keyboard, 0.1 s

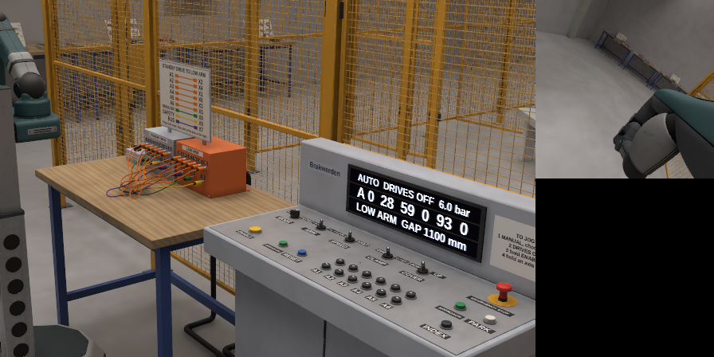R -1238 769 3124, -26 96 12, -56 -25 79, 0, tips 23 46 81, 17 49 125, 6 44 76. Base. Camera 1824, 0 28 96, 100 -2 0

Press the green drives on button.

B 0 0 -0.5
